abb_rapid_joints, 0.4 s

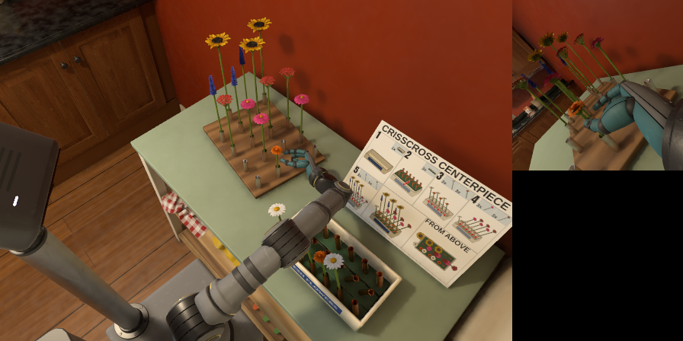R joints 8 62 18 64 73 70 -34, 573 237 124, -51 85 -14, 86 50 -8, 11, tips 13 22 105, 13 56 105, 6 36 62. Torso joints 540. Base. Camera 47 -222 1017, 38 44 -81, 75 -66 -1
MoveAbsJ [8.1,62.4,18.5,64.3,72.7,69.6,-33.9], vmax, fine, tool0;
g_MoveTo 11.2;
Set_thumb [12.7,22.4,104.8];
Set_index [13.0,55.9,105.2];
Set_middle [5.5,36.4,62.4];
Set_torso [539.5];
Set_base [0.0,0.0,0.0];

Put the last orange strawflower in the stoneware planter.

MoveAbsJ [7.3,60.6,19.8,68.7,74.0,66.9,-36.3], vmax, fine, tool0;
Set_thumb [13.3,22.4,104.7];
Set_index [12.9,56.0,105.2];
Set_middle [5.5,36.4,62.5];
Set_base [0.0,-0.1,0.0];
